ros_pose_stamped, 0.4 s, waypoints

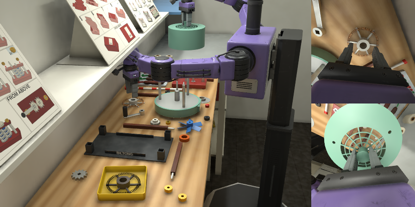R 471 -357 319, 0 0 -100, 79 -62 0, 35. L 597 141 61, 0 0 -100, 78 -62 0, 57. Base. Camera -136 1528 704, 36 -84 -41, -92 -39 -3
right_pose: {position: {x: 0.4707, y: -0.3565, z: 0.3191}, orientation: {x: 0.899, y: 0.437, z: 0.000, w: 0.000}}
right_gripper: {position: 0.0348}
left_pose: {position: {x: 0.5970, y: 0.1406, z: 0.0613}, orientation: {x: -0.901, y: -0.434, z: -0.001, w: 0.000}}
left_gripper: {position: 0.0570}
base: {forward: 0.0000, left: 0.0000, turn_left: 0.000}

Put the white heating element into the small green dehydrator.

right_pose: {position: {x: 0.4701, y: -0.3559, z: 0.3205}, orientation: {x: 0.899, y: 0.437, z: 0.000, w: 0.001}}
right_gripper: {position: 0.0249}
left_pose: {position: {x: 0.5961, y: 0.1374, z: 0.0285}, orientation: {x: -0.901, y: -0.433, z: 0.000, w: 0.000}}
